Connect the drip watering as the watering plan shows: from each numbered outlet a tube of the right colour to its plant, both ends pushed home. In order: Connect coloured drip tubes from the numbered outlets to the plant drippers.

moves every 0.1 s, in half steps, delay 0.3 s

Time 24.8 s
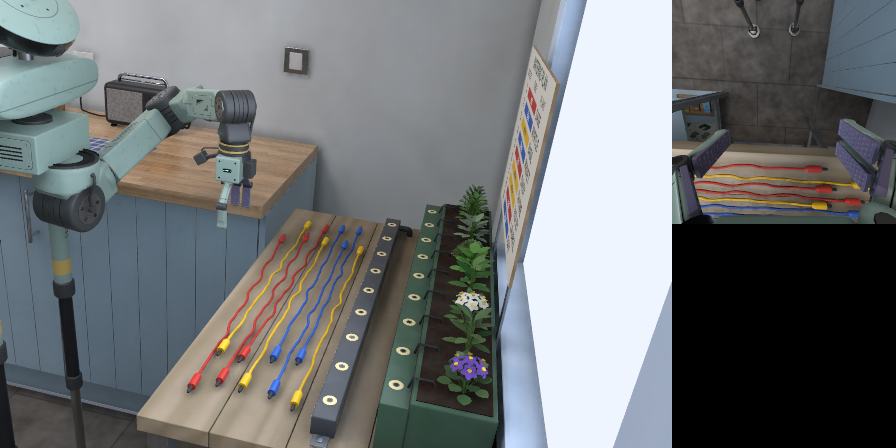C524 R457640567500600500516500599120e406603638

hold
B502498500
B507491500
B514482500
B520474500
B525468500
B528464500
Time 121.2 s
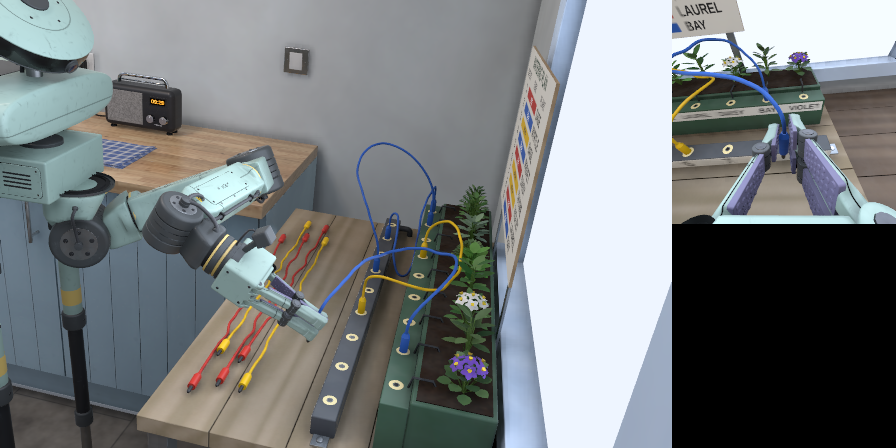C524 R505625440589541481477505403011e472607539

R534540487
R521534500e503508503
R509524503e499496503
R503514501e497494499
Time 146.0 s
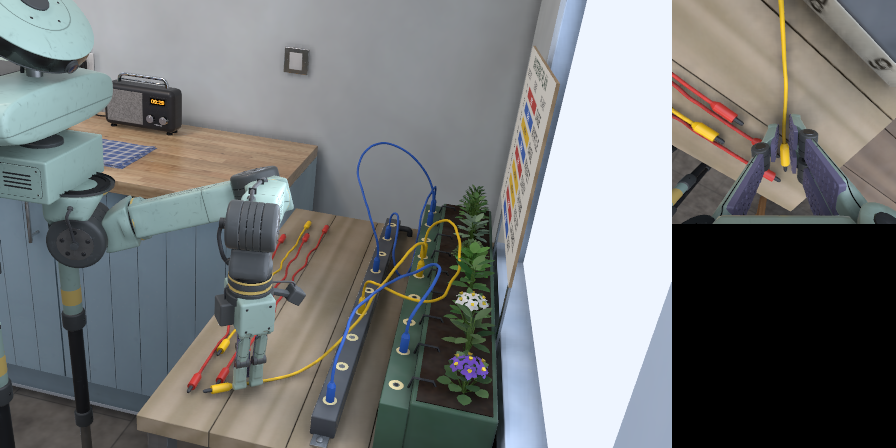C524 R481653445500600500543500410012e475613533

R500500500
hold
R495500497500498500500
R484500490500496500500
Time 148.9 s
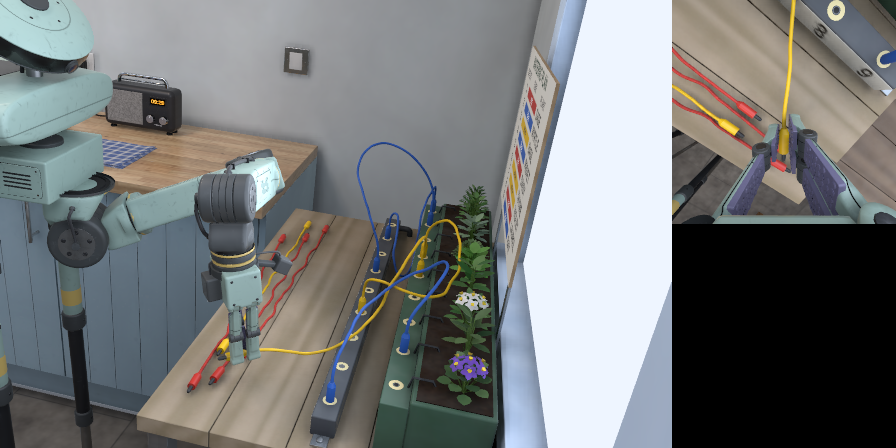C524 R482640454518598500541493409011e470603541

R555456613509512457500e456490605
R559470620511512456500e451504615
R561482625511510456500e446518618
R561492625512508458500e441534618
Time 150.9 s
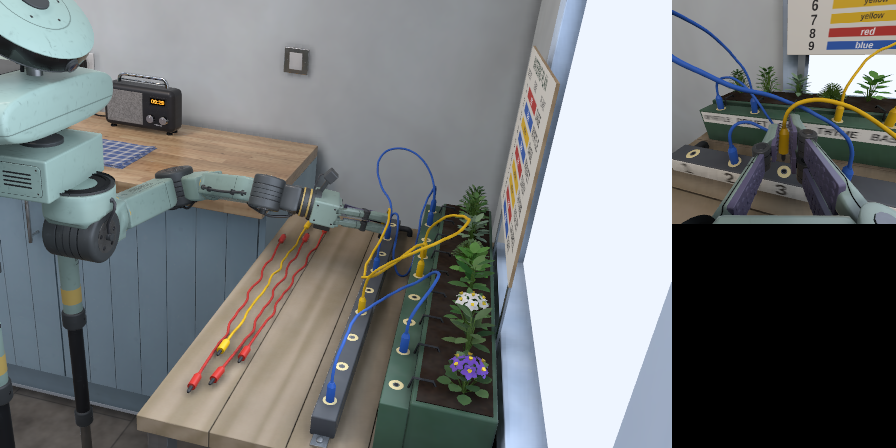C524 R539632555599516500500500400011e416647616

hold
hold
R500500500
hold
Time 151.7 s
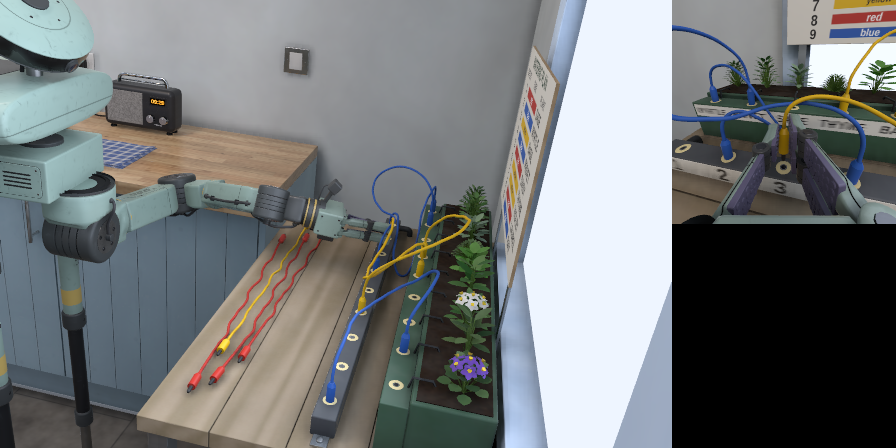C524 R540636555599516500500500400011e416649616

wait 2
R500508500
R500518500
R500518500
R500516500
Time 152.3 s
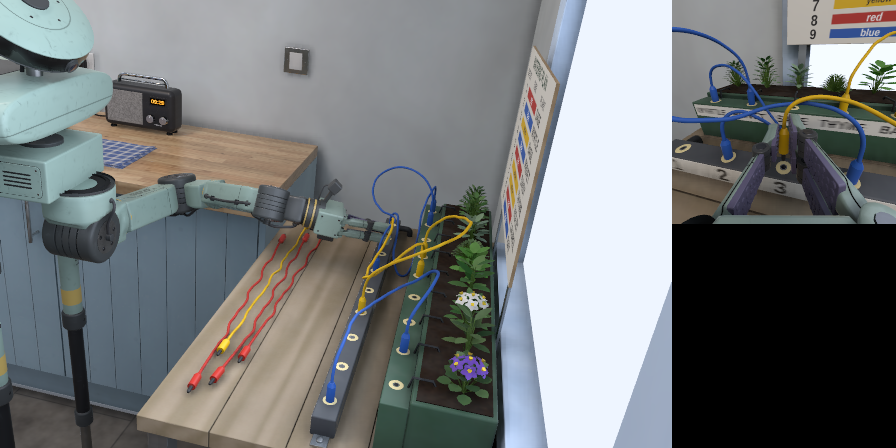C524 R540636555599516500500500400011e416650616

R498514501
R494514500
R494516500
R494520502
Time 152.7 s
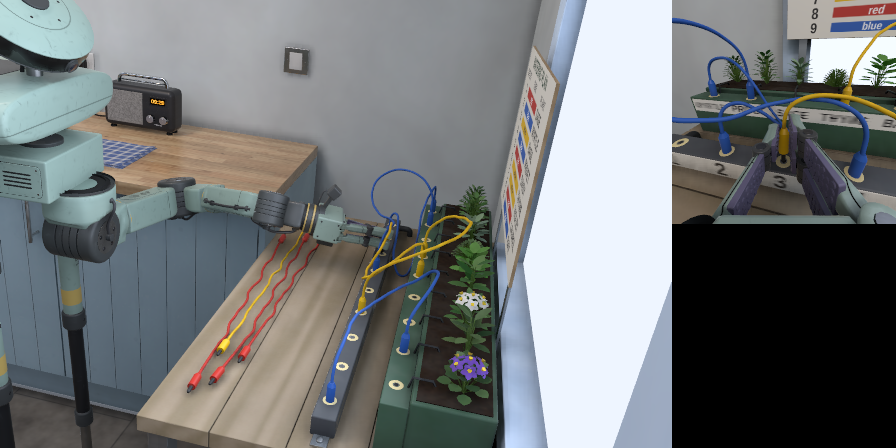C524 R540639555599516500500500400011e416653616

R496520501500500500500
R496522501
R499526503500500500500
R499526503
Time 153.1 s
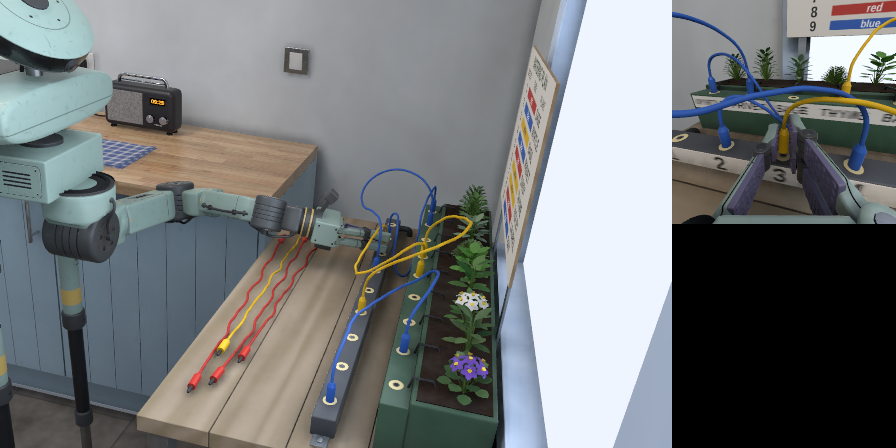C524 R538641555599514500500500400011e414656616

R501520502499500503500
R501520502
hold
R501520502500498506500
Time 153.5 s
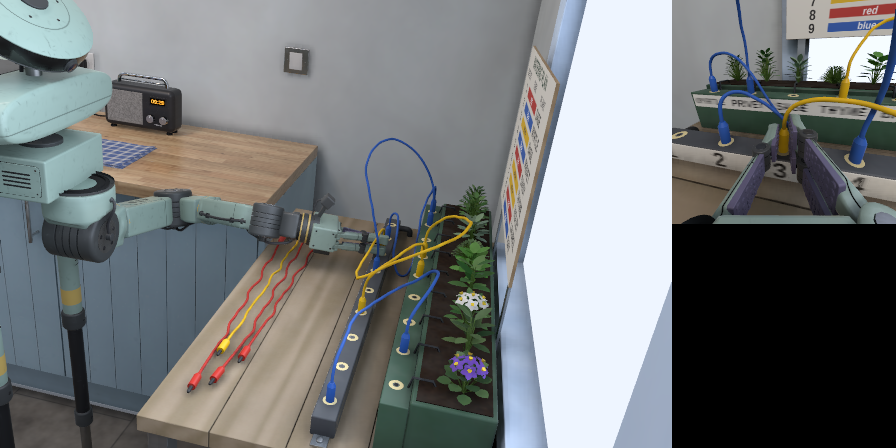C524 R538642555599510499499500400011e413660615

R501512502
R503504501
R500502500
R500502500
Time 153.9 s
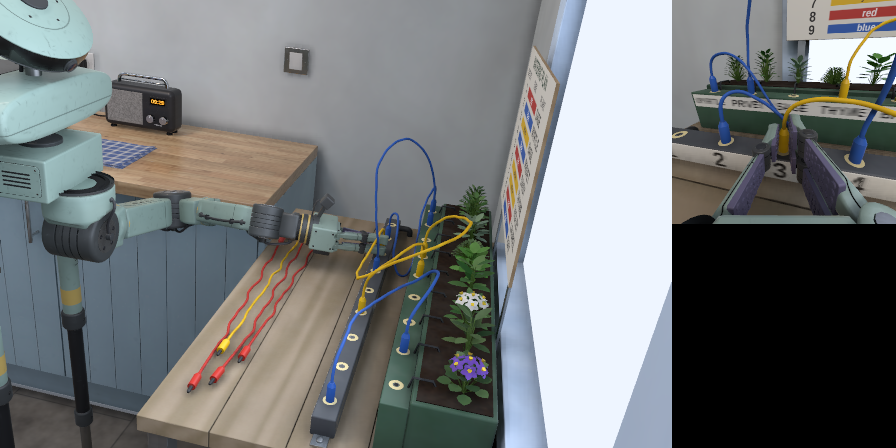C524 R538642555600510500500500400011e413660615

hold
hold
hold
hold
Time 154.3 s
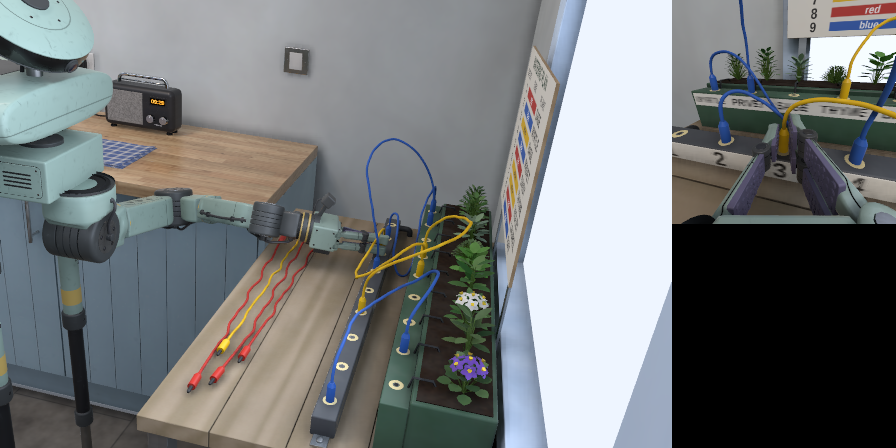C524 R538642555599512500500500400011e414658615

hold
hold
hold
hold
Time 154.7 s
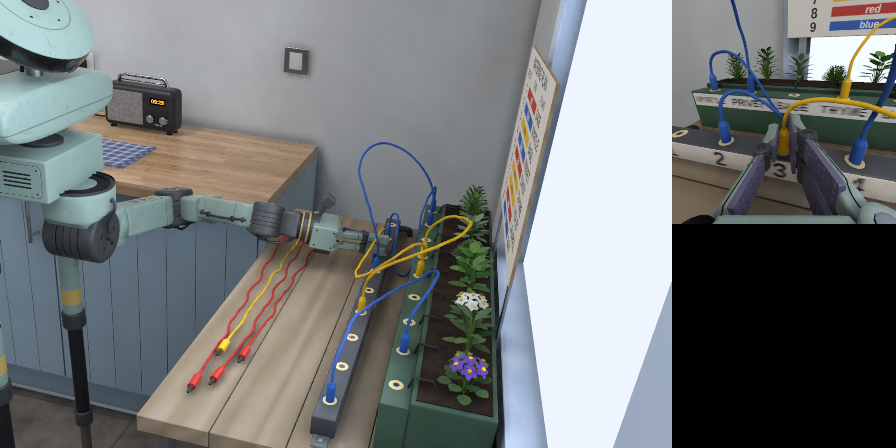C524 R538642555599512500500500400011e414658615

hold
hold
hold
hold
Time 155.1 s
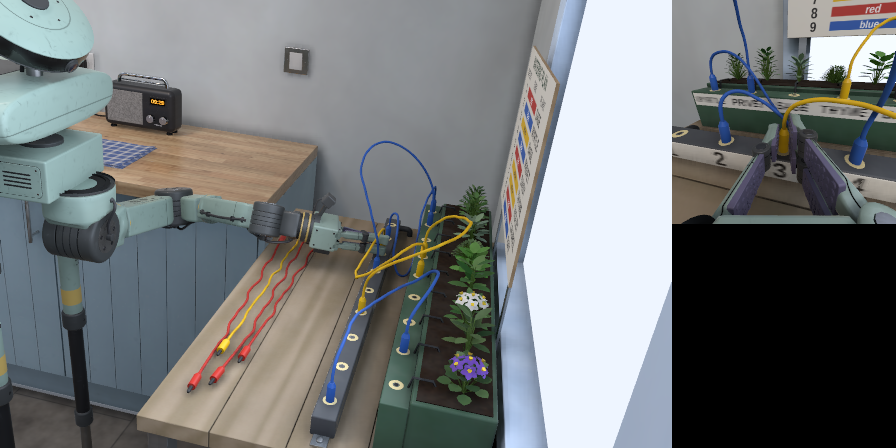C524 R538642555599512500500500400011e414658615

hold
R500502500501500502510
hold
hold
hold
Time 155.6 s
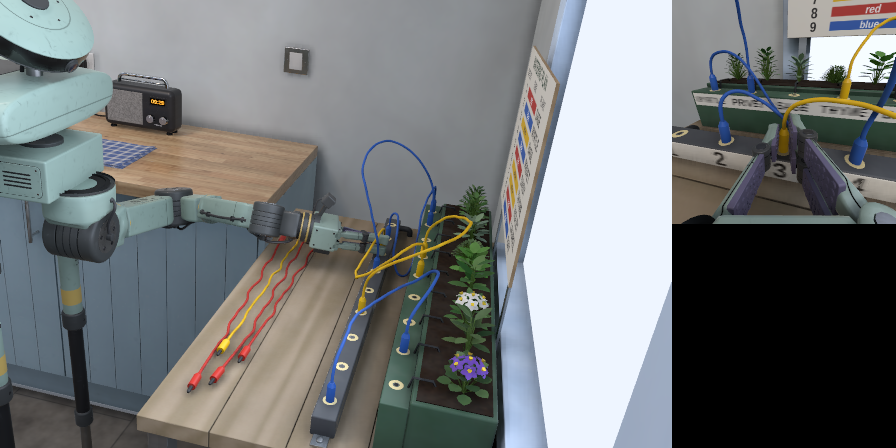C524 R538643555599512500500500400013e414658615

R492496501
R477492501
R460482492497500503500
R445468472489502510500
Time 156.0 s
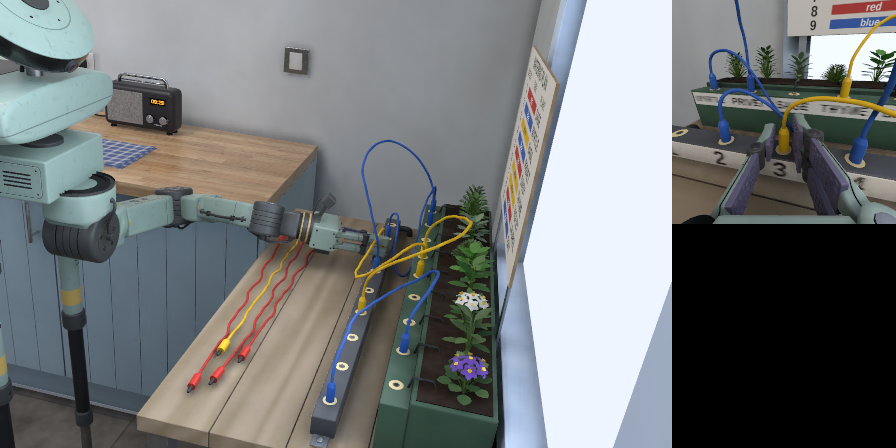C524 R537642555599513500500500400021e413658616

R441456454480500517500
R447450439476498524500
R455456424474494529500
R453464412469492535500
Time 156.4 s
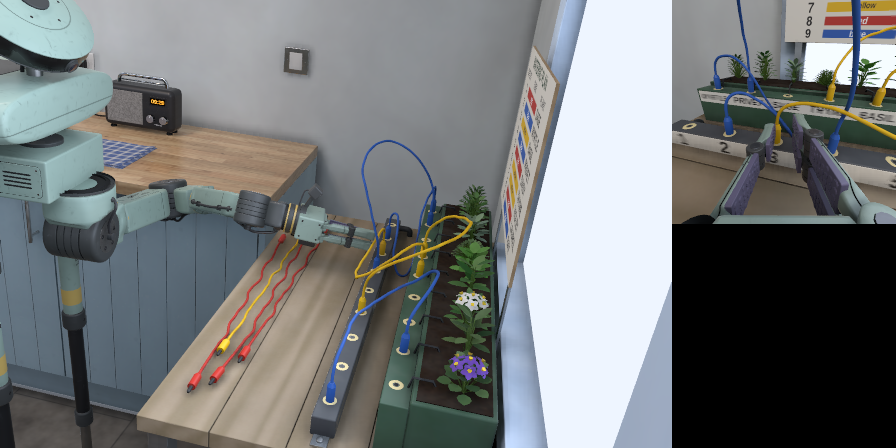C524 R527636550598519498500492400021e411651617

R448478403469488541500
R442490392469484548500
R440500387470480550500e610414423
R437502382468476550500e603414408
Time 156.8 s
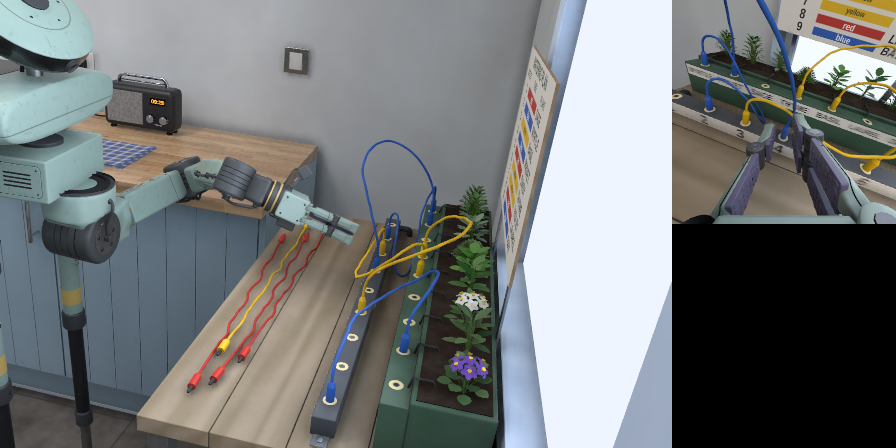C524 R516628532591542497510472405021e427634612

R435504384472472549500e576398404
R435506382472468551500e567402394
R437512388474462550500e566432391
R440520393476460550500e564460391
